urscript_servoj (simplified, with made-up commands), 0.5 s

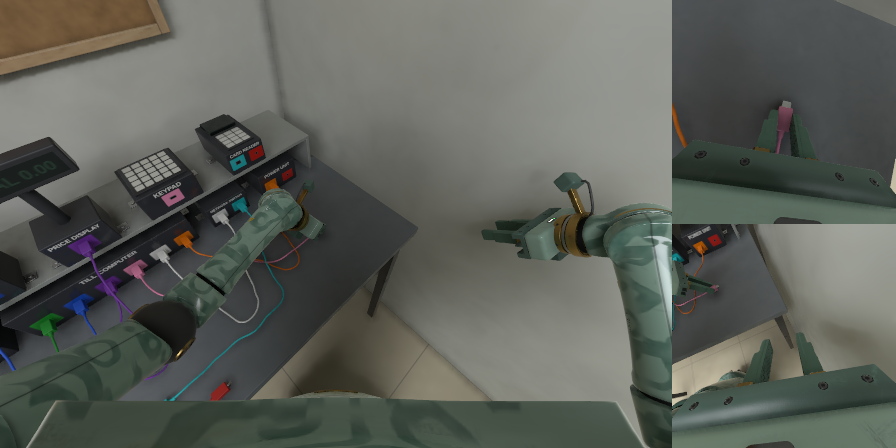R joints -1 32 17 123 85 -98 7, 431 -330 194, 58 36 -73, 53 -85 1, 34. L joints 34 7 -36 71 47 -73 10, 558 54 27, 40 -33 -86, -64 -77 0, 18. Torso joints 400. Base. Head 0 53. Camera 120 0 628, 60 0 -80, 0 -100 0
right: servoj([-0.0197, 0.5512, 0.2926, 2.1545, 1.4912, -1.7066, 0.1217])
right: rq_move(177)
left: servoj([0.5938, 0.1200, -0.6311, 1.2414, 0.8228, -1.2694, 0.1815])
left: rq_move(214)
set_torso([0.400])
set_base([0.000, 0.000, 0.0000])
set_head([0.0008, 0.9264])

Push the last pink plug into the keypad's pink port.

left: servoj([0.5068, 0.1707, -0.5114, 1.6612, 0.8171, -1.6986, 0.6508])
left: rq_move(255)
set_base([0.000, 0.000, 0.0001])
